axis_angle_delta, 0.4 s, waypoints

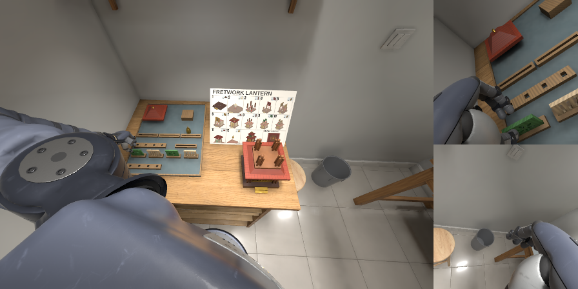R 530 -290 531, 0 0 -100, 100 0 0, 96, tips 15 -12 123, 21 106 124, 4 106 125, -13 107 122, -28 104 102. L 222 633 100, 0 0 -100, -79 -61 0, 22, tips 15 -29 124, 23 -66 125, 6 -65 125, -10 -40 66, -21 -39 60. Base. Head 35 56. Camera 108 41 767, 46 32 -83, 58 -82 0

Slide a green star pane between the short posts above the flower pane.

right position: 0.0 0.0 0.0; thumb: 0.0 0.0 0.0
left position: 0.1 0.1 -3.5; rotation: 0.76 0.42 -0.49 0.1; gripper: 2.2; thumb: 0.0 0.0 0.0; index: 0.0 0.0 0.0; middle: 0.0 0.0 -0.1; ring: 0.0 0.0 0.0; little: 0.0 0.0 0.0
base: 0.0 0.0 0.0
head: -0.2 0.0
